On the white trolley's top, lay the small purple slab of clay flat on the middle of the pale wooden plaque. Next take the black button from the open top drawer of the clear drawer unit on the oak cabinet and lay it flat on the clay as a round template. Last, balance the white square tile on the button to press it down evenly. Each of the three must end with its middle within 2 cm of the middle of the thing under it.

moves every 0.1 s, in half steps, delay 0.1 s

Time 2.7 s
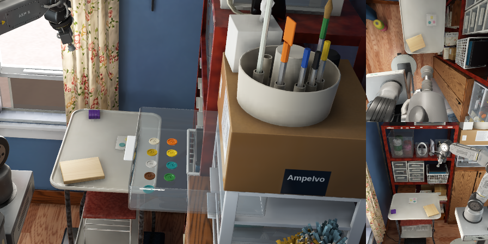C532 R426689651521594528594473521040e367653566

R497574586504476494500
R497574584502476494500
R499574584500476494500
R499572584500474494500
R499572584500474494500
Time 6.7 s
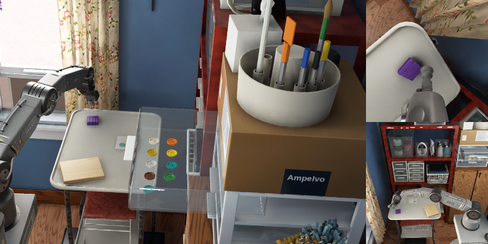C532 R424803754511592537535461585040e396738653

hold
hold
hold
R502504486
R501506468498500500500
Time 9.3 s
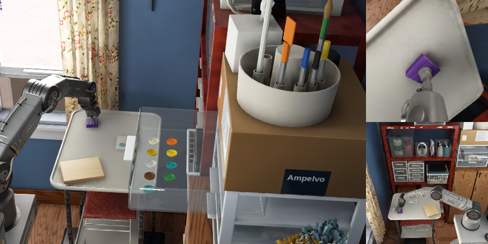C532 R426816742509595529538469587000e398734651

R500492502
R500476500
R500452490504502498500
R501436476510504498500
R502440450516506495500
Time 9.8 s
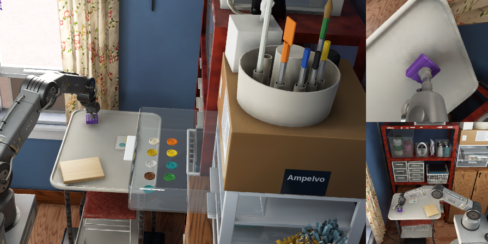C532 R426809740511594531538467586000e397729649

R502456422518508493500
R501476404514508496500
R503492398508508500500
R503500398502508502500e502440442
R501500398498510502500e500450446
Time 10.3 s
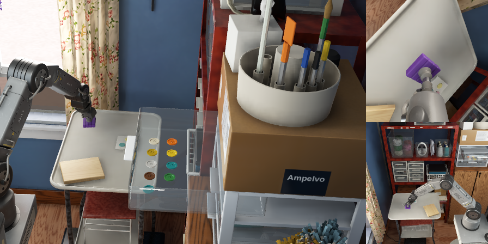C532 R427801717516589542543456579000e394705633

R501502398496510502500
R503502398496510502500
R503500396494510502500
R503500398492510502500
R503502398486510502500
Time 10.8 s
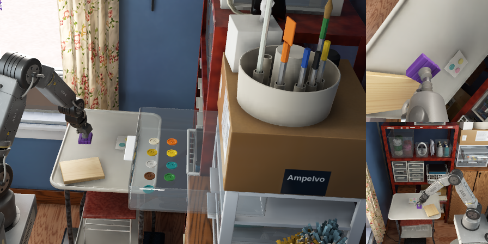C532 R427801689518591537551459576000e393692619

R503506400482510503500
R501518408482510503500
R501532418484508503500
R502544446490504500500
R501548474496502500500
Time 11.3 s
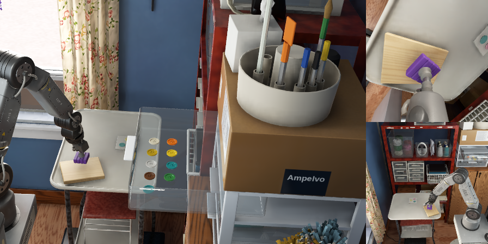C532 R428806664518596522559472576000e390687611

R500536492
R500520498500502500530
R500510500
hold
hold
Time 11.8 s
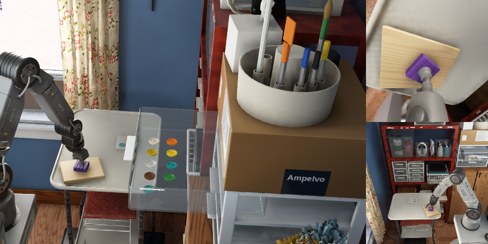C532 R428812662518596520560473576040e392690615

hold
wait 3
R500500500
R500492500e502490500
R500478500e504476502
R500466502e502464504
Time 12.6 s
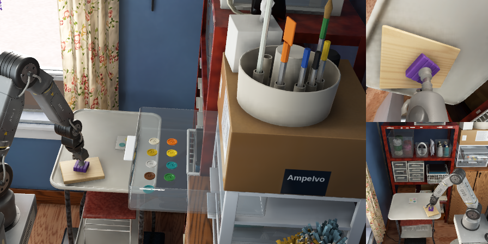C532 R428812662518596520560473576040e392689615

R500456502e498458500
R500446502e496452492
R500448500e498452492
R500456500e500456498
R500462500e500460502
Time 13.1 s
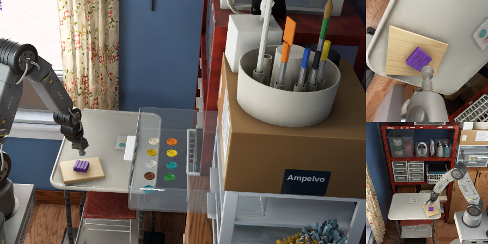C532 R428799662518596521560472575040e392678614

R500460500e500460500
R500458500e500460498
R500462500e500460502
R500460500e500460502
R500460500e500458500
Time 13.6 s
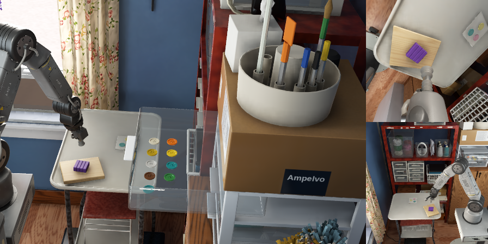C532 R428788662518596521560472575040e392666614

R500460500e500460500
R498462500e500460500
R500462500e500460500
R500462500e500460500
R500466500e502464504
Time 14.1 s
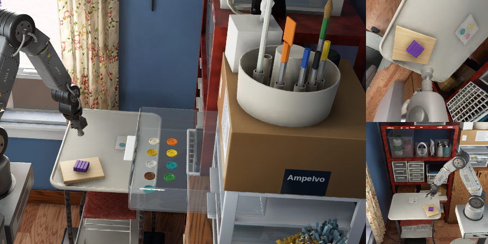C532 R428777662518596521560472575040e392655614

R500476500e504468510
R500490500e504484508
hold
hold
hold
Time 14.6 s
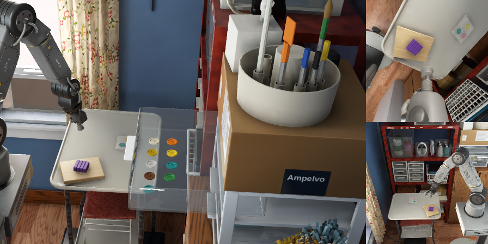C532 R428772662518596520559473576040e393649616

hold
R506488494
R513474484502500498500
R523452469508504496500
R533434459512506494500
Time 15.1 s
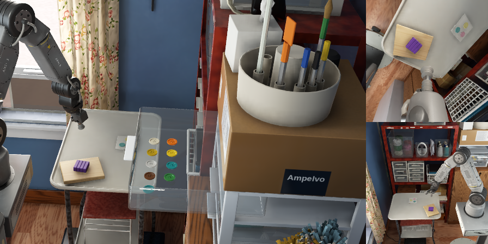C532 R429769661519596521559472575040e392648612

R538422451512508492500
R540418447510510492500
R542416447506512494500
R544416447500512498500
R544416447498514498500
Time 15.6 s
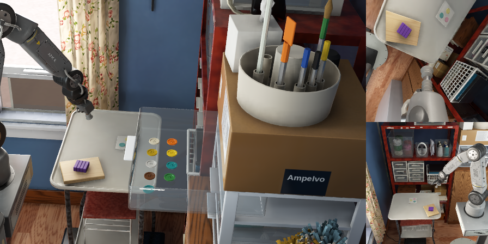C532 R439748647527592528563461567040e385639591

R542414447498514498500
R542414447498516498500
R544416447498516500500
R544416447498516500500
R542416447498516498500
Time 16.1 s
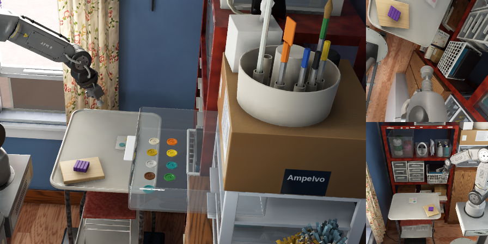C532 R451725632532592523571461558040e373637577

R544418445498518498500
R546420445498518498500
R550424440498518498500
R552426440498518498500
R554430438498518500500
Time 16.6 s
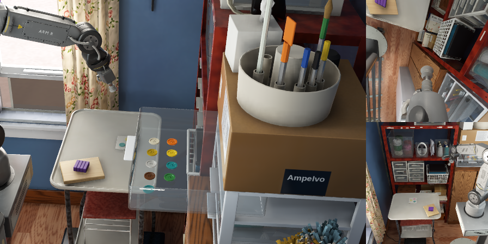C532 R464702617536592516579461546040e369637572

R558434436498518498500
R564442434498518498500
R566450432498518498500
R572460430498518498500
R574470428498516496500
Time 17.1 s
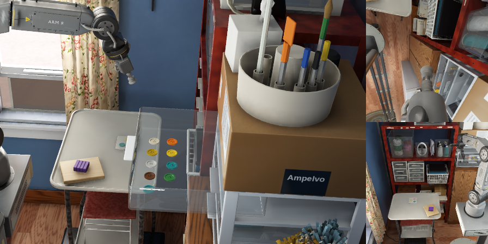C532 R480685599539592508586461533040e376637576

R578484427498516496500
R580494427498516496500
R584502429500516496500
R584508431502514496500e580522505
R584516439506512490500
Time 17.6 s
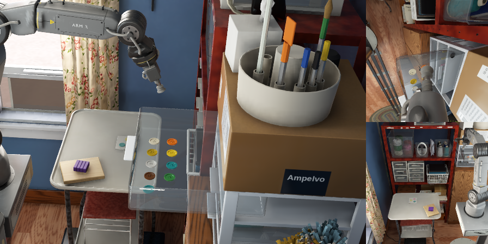C532 R502681579542591501589459520040e394640582

R582522447509510480500
R571528464513506474500
R559530476517504469500
R550534486519502467500
R546538495521500467500
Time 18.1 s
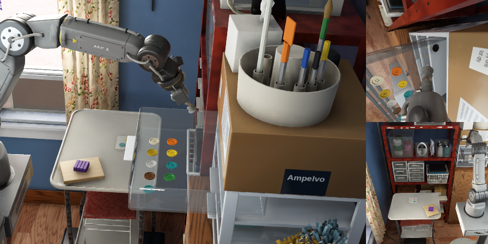C532 R523687566558582506581442508040e408645580

R548544500521500467500
R550546500519500469500
R544542501513502478500
R534534501508502488500
R518518501504500494500
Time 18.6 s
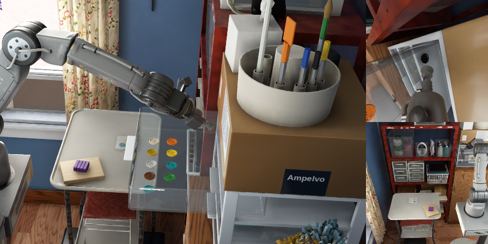C532 R536699565577561518563422495040e414648574

R506504502
R500500500
hold
R502502500
R514508504500500498500
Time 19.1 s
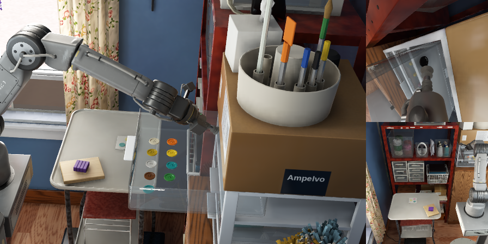C532 R538701565579559518561421494040e416649572

R528514505502500494500
R532518507502500492500
R528518505
R518516503500500502500
R508514504498500510500
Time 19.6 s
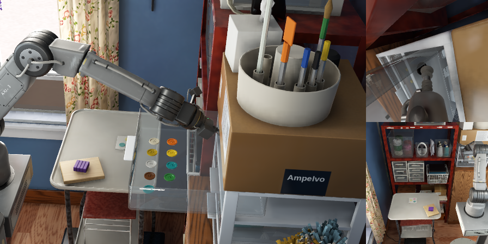C532 R544705567581556519557418493040e421653571

R494508500495500518500
R482506497495500524500
R474504493495502524500
R470504491495502522500
R466502491495500520500
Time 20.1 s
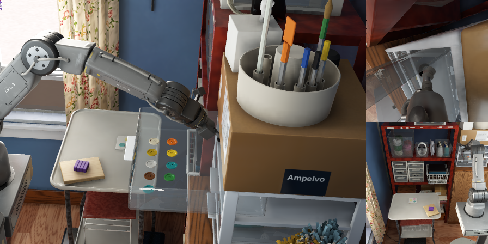C532 R542707566571569516570429496040e424655576

R466502491495500518500
R466502493497500516500
R468504493497500516500
R472504493496500514500
R478500497496498514500
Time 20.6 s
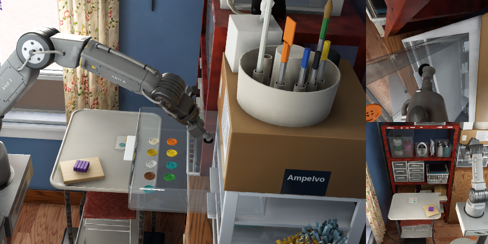C532 R533707564558580513581442498040e421652579

R484490497494496512500
R490478496490494510500
R494472500486490514500
R494474500483488519500
R494478500481486521500
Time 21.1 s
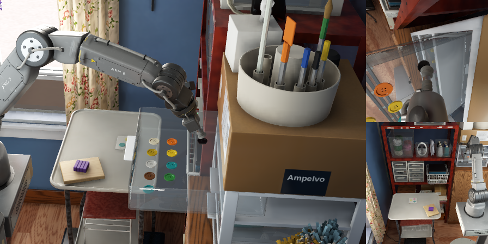C532 R528703563547588509588452507040e421653580

R492478500483484523500
R492476500485486520500
R494478500487488518500
R496486500492492510500
R500496500
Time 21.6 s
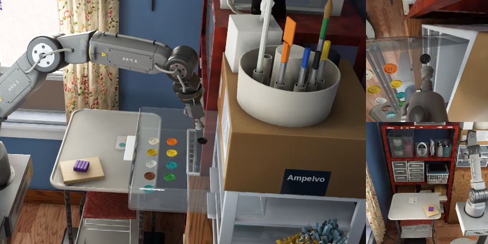C532 R527697563529596500593472525040e427658581

hold
hold
R500500500
hold
R502510500500500504460
R508530502500500510500
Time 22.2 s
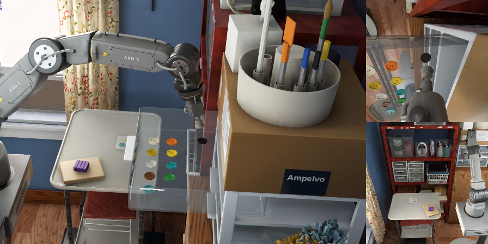C532 R526697563528596499593473526040e427658581

R514546502500500514500
R516550501500498514500
R510542502500498510500
R504528500
R500514500
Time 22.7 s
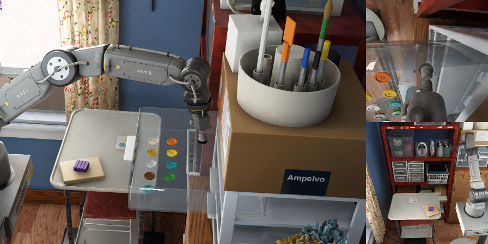C532 R529708564517598500595483527000e435666580

hold
hold
R496492500
R488474498
R476446499500500498500
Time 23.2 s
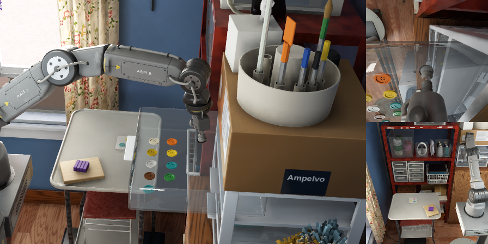C532 R529707564517598500595483527000e435666580

R464422501498498494500
R452412512498496486500
R439416526497494478500
R427430540497494472500
R422450553497494474500
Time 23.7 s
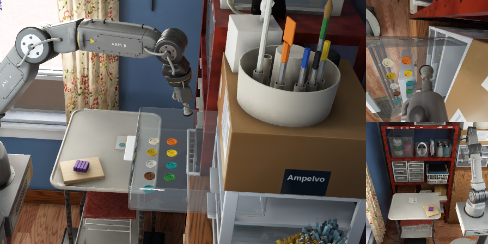C532 R516686567530595499591471530000e419651583

R418470565499492482500
R418486571502490490500
R418498575504490498500
R420506575504490502500
R422518575504490504500
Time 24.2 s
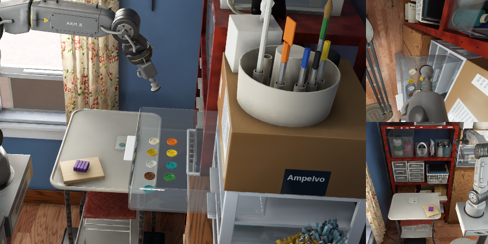C532 R494681586542591503584460537000e388638581

R424530572504490504500
R430544570504488504500
R436556568504488504500
R440566564504488504500
R444572562504488504500
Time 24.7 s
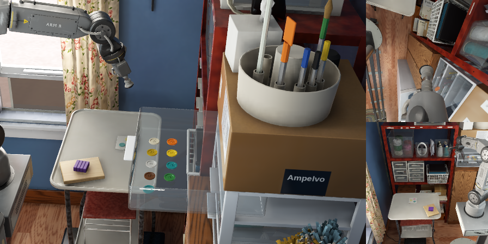C532 R474692605539592510581461544000e373636574

R450576558504488502500
R452582554502488502500
R456586551502488502500
R460588549502488502500
R459592547504488502500
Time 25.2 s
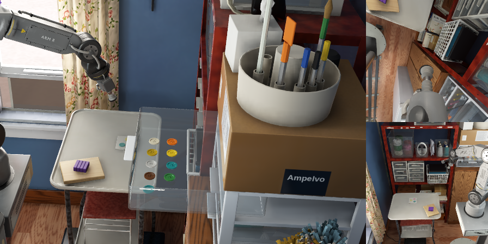C532 R461715621536592517576461552000e371636573

R461592545504488502500
R461592547502488502500
R463592547502488502500
R461592545502488502500
R461592545502488502500
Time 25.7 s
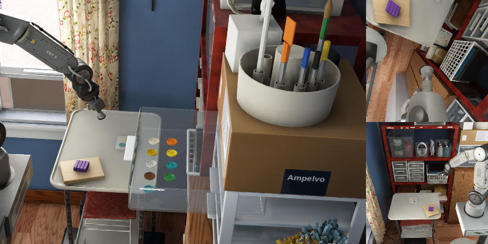C532 R450740634532592522570461560000e380637583

R461592547504490502500
R461592547504490502500
R461590545502488502500
R461590545502490504500
R461592547498490508500
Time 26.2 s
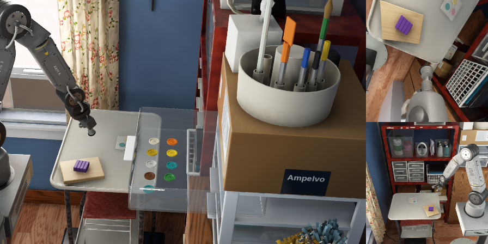C532 R439766646527592527564461566000e394643601

R463592545492490510500
R465592541485492517500
R469590537477494521500
R473592533473494523500e515576586
R477592529475494519500e518582575
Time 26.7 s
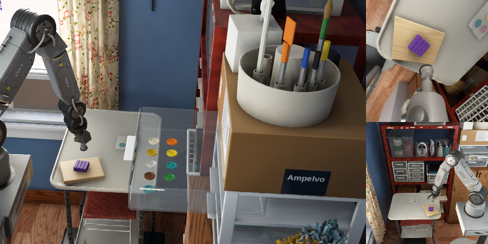C532 R430792658512598515563481575000e405659623

R485582518482496513500
R492568508492498506500
R498546502498498502500
R500524500500498500530
R500508500500500500500
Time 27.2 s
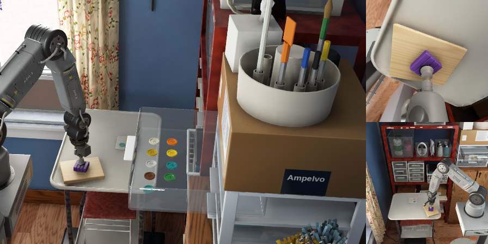C532 R427810661503600504562495578000e409677637

R500502500
hold
hold
hold
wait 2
R500490502
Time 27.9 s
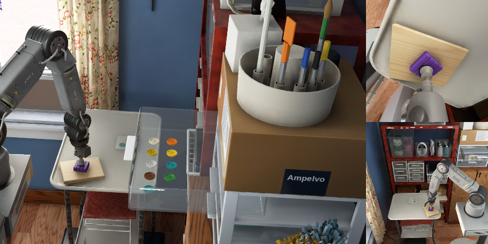C532 R427811661503600504562495578040e410678638

R502478506504500498500
R513470520512500492500
R523470535520500487500
R527480545524500485500
R530490549527502483500
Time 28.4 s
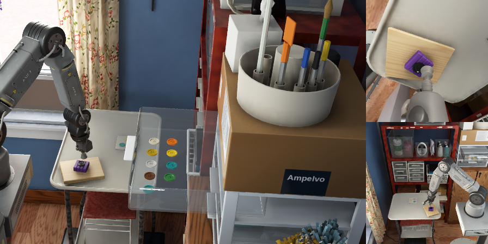C532 R430805665508599512562485577040e409674635

R534498555527502481500
R536502561525500483500
R542504573520500489500
R551506580512502496500
R551508584506502498500
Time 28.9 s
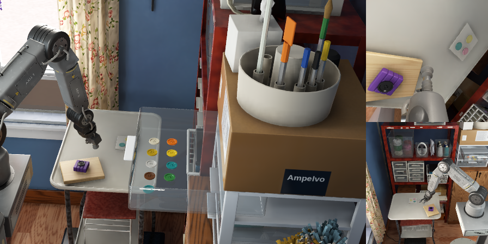C532 R440804682522591534558460570040e412678636

R549506584
R549506580492502504500
R544506573484502509500
R532504557488500504500
R523500539494500502500
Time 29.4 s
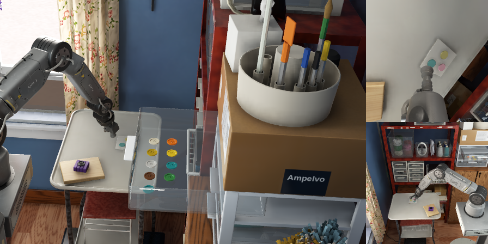C532 R453806704520593530561464571040e411692645

R513500520
hold
hold
hold
R504514502498500502460
